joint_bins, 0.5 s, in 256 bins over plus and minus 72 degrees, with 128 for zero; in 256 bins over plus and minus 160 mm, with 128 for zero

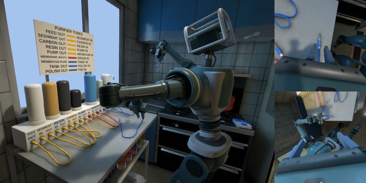R joints 104 25 -58 64 -48 107 -145, 451 -70 437, -32 65 -69, 35 -60 -72, 110. L joints 81 72 -98 133 80 -51 -6, 353 173 55, 18 -45 -88, -92 -39 1, 26. Torso joints 460. Base. Camera -293 778 431, 74 -64 -22, -65 -76 4

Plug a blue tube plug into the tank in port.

128 128 128 128 128 128 128 255 124 123 120 123 118 137 132 60 128 128 128 128
